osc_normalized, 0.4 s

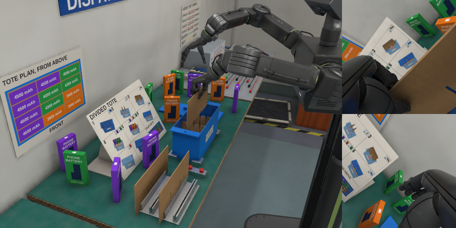R 561 -201 363, 0 0 -100, 100 0 0, 81, tips 13 -10 103, 18 89 104, 3 90 105, -11 90 102, -24 88 86. L 528 -40 258, 12 12 -98, -97 23 -9, 0, tips 11 -30 105, 20 -39 104, 5 -40 105, -8 -34 51, -18 -32 46. Base. Camera 462 1233 839, 12 -87 -47, -99 -15 2

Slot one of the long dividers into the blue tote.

[0.000, 0.000, 0.000, 0.000, 0.000, 0.000, -1.00, 0.000, 0.000, 0.000, 0.000, 0.000, 0.000, 0.000, 0.000, 0.000, 0.000, 0.000, 0.000, 0.000, 0.000, 0.000, 0.001, 0.000, -0.023, 0.000, 0.000, 0.000, 0.99, 0.000, 0.000, 0.000, 0.000, 0.000, 0.000, 0.000, 0.000, 0.000, 0.000, 0.000, 0.000, 0.000, 0.000, 0.000, 0.000, 0.000, 0.000]
